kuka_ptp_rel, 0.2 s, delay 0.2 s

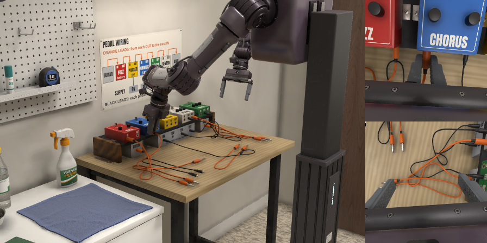R joints 37 56 -46 82 -82 2 2, 439 -271 186, -10 46 -88, 98 21 0, 110. L joints 34 24 -46 71 -54 -53 92, 558 145 98, 28 1 -96, 0 -100 -1, 13. Torso joints 914. Base. Camera -832 1640 741, 61 -74 -28, -77 -64 1

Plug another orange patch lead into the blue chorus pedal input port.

R: PTP_REL {A1 -0.44, A2 0.48, A3 0.24, A4 0.83, A5 0.22, A6 0.10, A7 0.27}
L: PTP_REL {A1 -1.47, A2 1.10, A3 0.21, A4 2.79, A5 -0.41, A6 -0.73, A7 1.16}
L: GRIP(0.0)
SET_base({forward 0.3, left 0.0, turn_left -0.03})
